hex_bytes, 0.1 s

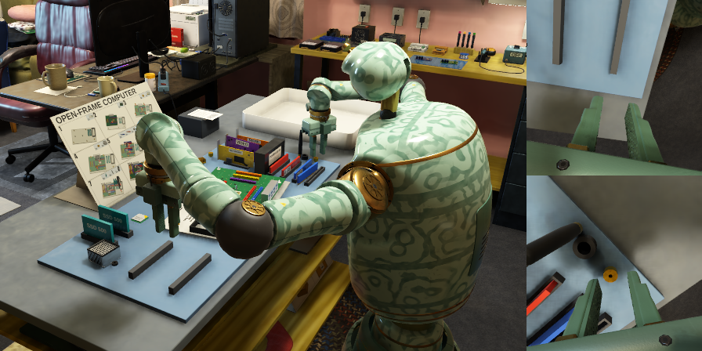R 196 725 1678, 1 100 0, 85 -1 53, 30. L -189 593 960, 1 100 0, 85 -1 -52, 26. Base. Camera 1595, 1 44 90, 100 -2 0

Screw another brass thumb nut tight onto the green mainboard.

8057F08578028077E1BA2800800800800800800C31800800800
